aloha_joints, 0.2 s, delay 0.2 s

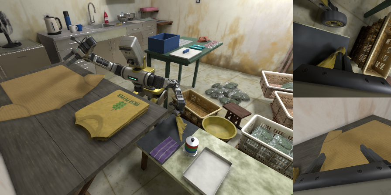R joints 130 33 -77 86 60 -106 -120, 515 -226 640, 81 -35 -46, -39 -92 1, 110. L joints -65 3 57 135 50 -112 47, -52 379 48, -33 -23 -92, -94 20 29, 4. Torso joints 5. Base. Camera 1018 773 1003, -68 -47 -56, -56 83 -2
[-1.128, 0.049, 0.991, 2.356, 0.879, -1.949, 0.818, 0.03, 2.275, 0.572, -1.352, 1.508, 1.049, -1.856, -2.087, 1.00, 0.005, 0.000, 0.000, 0.000]

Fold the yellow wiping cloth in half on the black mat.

[-1.141, 0.036, 0.990, 2.360, 0.878, -1.944, 0.805, 0.05, 2.275, 0.573, -1.352, 1.508, 1.049, -1.856, -2.087, 1.00, 0.005, 0.000, 0.000, 0.000]
